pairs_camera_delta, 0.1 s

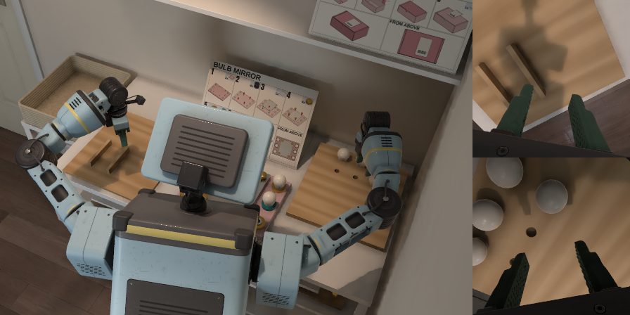R 439 30 1824, -2 68 73, 31 70 -65, 55. L -388 -67 1811, -2 67 74, 35 70 -62, 43. Base. Camera 1470, 2 -68 -74

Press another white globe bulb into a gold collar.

R: position x=+40 y=+0 z=+7 rotation rx=+0.2 ry=+0.2 rz=-0.3 | L: position x=+0 y=+0 z=+0 | base forward=+0 left=+0 turn_left=+0.0
